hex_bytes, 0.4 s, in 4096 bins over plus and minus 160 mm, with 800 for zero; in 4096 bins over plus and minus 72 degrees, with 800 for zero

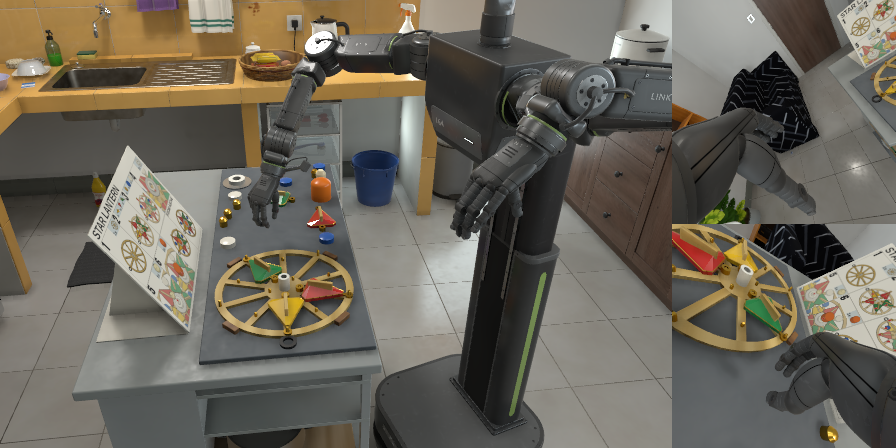R -176 751 1252, 5 99 9, -53 10 -84, 26, tips 12 20 105, 20 59 105, 5 59 105, -8 34 55, -18 33 50. L 210 403 673, 0 100 0, 92 0 38, 81, tips 13 10 103, 18 -89 104, 3 -90 105, -11 -90 102, -24 -88 86. Base. Camera 830, 0 52 85, 100 0 0

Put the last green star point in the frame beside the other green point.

5543208B67C37F16F9AC0800800800800800800800800800800800800800800800800800800800800800000800800800800800800800800800800800800800800800800800800
